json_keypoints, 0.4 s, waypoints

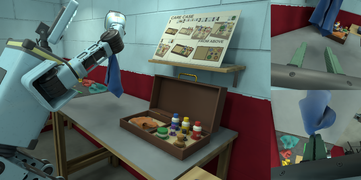R 528 -36 405, 1 24 -97, -89 -43 -12, 2. L 459 191 206, 45 -88 -14, -89 -45 -1, 41. Base. Camera -246 -1086 477, 67 70 -25, 72 -69 3
{"right": {"points": [526.8, -65.4, 521.1, 538.0, -31.3, 406.0, 518.1, -40.9, 403.4]}, "left": {"points": [405.0, 296.9, 222.1, 431.9, 177.2, 205.2, 486.5, 205.0, 206.1]}, "base": [0.0, 0.0, 0.000]}

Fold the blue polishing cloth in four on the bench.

{"right": {"points": [527.2, -65.8, 521.0, 538.1, -31.8, 406.0, 518.8, -41.2, 403.4]}, "left": {"points": [405.6, 297.6, 221.6, 431.7, 177.7, 205.3, 486.5, 205.1, 206.1]}, "base": [0.0, 0.0, 0.001]}
